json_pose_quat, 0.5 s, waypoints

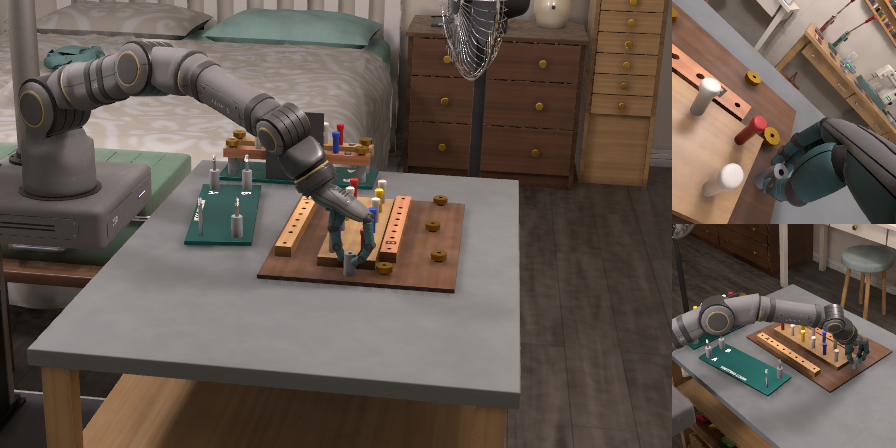R 637 -296 39, -1 0 -100, 98 -20 -1, 12, tips 13 26 105, 18 52 105, 4 50 105. Base. Camera 834 -1861 662, -13 93 -34, 99 15 2
{"arm": {"position": [0.637, -0.296, 0.039], "rotation": [0.003, -0.775, -0.632, 0.002], "gripper": 0.012, "thumb": [0.013, 0.026, 0.105], "index": [0.018, 0.052, 0.105], "middle": [0.004, 0.050, 0.105]}, "base": [0.000, 0.000, 0.000]}

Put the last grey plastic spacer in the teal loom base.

{"arm": {"position": [0.632, -0.294, 0.057], "rotation": [0.003, -0.770, -0.639, 0.002], "gripper": 0.000, "thumb": [0.014, 0.036, 0.102], "index": [0.017, 0.046, 0.104], "middle": [0.004, 0.047, 0.104]}}
